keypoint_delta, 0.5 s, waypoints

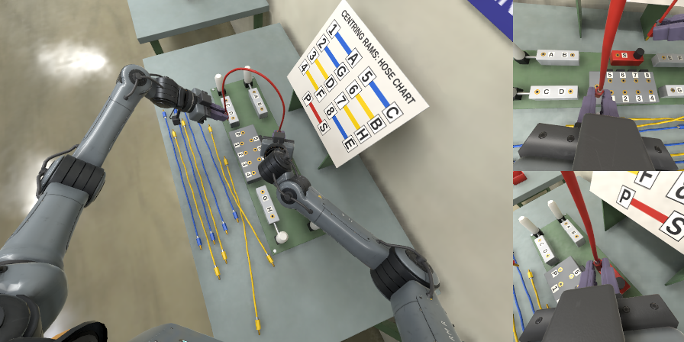R 75 666 387, 13 59 80, 99 0 -16, 14. L -118 665 470, 69 71 15, 18 3 -98, 14. Base. Camera 853, 0 93 36, 100 0 0

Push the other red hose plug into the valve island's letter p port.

R500554500513500497487500502 L500553500498500513503501487 B500500500
